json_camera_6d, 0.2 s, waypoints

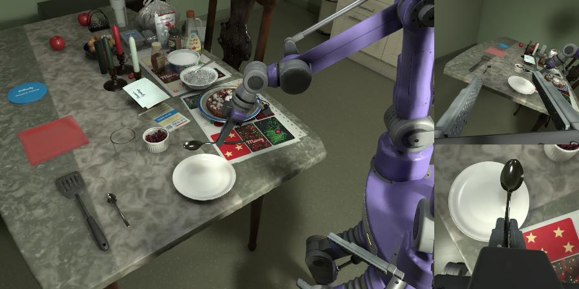R 9 -11 1100, -40 71 57, -3 -64 77, 8. L 167 192 582, -70 -38 60, 62 -75 25, 80. Camera 845, 0 -75 -67
{"right": {"position": [0.009, -0.011, 1.100], "rotation": [-0.916, -0.291, -0.276, -0.030, -0.637, 0.771], "gripper": 0.008}, "left": {"position": [0.167, 0.192, 0.582], "rotation": [-0.359, -0.545, -0.758, 0.616, -0.748, 0.246], "gripper": 0.080}}

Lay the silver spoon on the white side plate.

{"right": {"position": [-0.002, 0.030, 1.093], "rotation": [-0.890, -0.359, -0.282, -0.035, -0.561, 0.827], "gripper": 0.000}, "left": {"position": [0.167, 0.192, 0.582], "rotation": [-0.359, -0.545, -0.758, 0.616, -0.748, 0.246], "gripper": 0.080}}
